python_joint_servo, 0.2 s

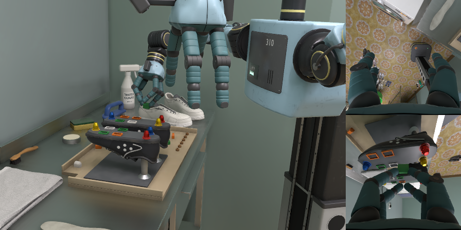R joints 68 96 -71 134 98 -58 -107, 396 -262 1126, 30 39 -87, -79 61 0, 17, tips 19 -16 131, 19 16 131, -19 9 128, -19 -8 128. L joints -11 129 20 93 -52 93 -75, 430 388 1312, 0 0 -100, 0 -100 0, 112, tips 19 66 131, 19 -66 131, -19 -66 131, -19 66 131. Torso joints 839. Base. Camera 574 853 1413, -23 -93 -28, -97 23 3
right.servo_j([1.183, 1.679, -1.234, 2.331, 1.715, -1.011, -1.871])
right.gripper.move(0.017)
right.move_thumb(0.019, -0.016, 0.131)
right.move_index(0.019, 0.016, 0.131)
right.move_middle(-0.019, 0.009, 0.128)
right.move_ring(-0.019, -0.008, 0.128)
left.servo_j([-0.193, 2.245, 0.356, 1.621, -0.906, 1.626, -1.310])
left.gripper.move(0.112)
left.move_thumb(0.019, 0.066, 0.131)
left.move_index(0.019, -0.066, 0.131)
left.move_middle(-0.019, -0.066, 0.131)
left.move_ring(-0.019, 0.066, 0.131)
torso.move(0.839)
base.move(0.000, 0.000, 0.000)

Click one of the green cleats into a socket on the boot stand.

right.servo_j([1.171, 1.396, -1.223, 2.187, 1.619, -1.064, -1.833])
right.gripper.move(0.002)
right.move_thumb(0.019, -0.011, 0.130)
right.move_index(0.019, 0.009, 0.129)
right.move_middle(-0.019, 0.011, 0.129)
right.move_ring(-0.019, -0.010, 0.129)
left.servo_j([-0.188, 2.242, 0.354, 1.624, -0.906, 1.628, -1.309])
